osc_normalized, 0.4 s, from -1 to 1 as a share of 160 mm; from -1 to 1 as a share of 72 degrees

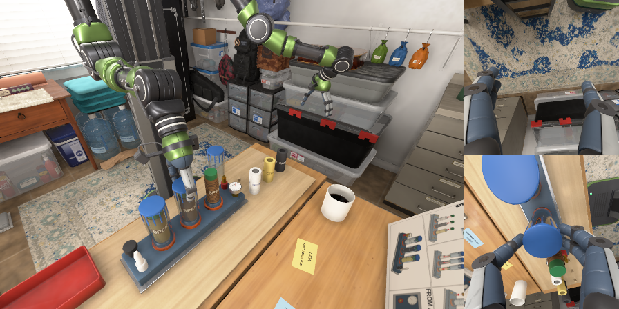R 640 -144 1016, 0 -1 -100, -100 6 0, 51, tips 0 -34 145, 12 34 147, -12 34 146. L 442 593 970, 0 0 -100, -100 0 0, 126, tips 0 75 145, 12 -74 147, -12 -74 147. Base. Camera 1014 -249 1383, -68 44 -59, 55 84 -1

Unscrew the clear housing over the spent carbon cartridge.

[-0.004, -0.008, 0.007, 0.000, 0.002, -0.376, 0.03, 0.000, -0.046, 0.001, 0.000, 0.021, 0.003, 0.000, 0.021, 0.000, 0.000, 0.000, 0.000, 0.000, 0.000, 0.000, -1.00, 0.000, 0.000, 0.000, 0.000, 0.000, 0.000, 0.000, 0.000, 0.000, 0.000, 0.000, 0.000]
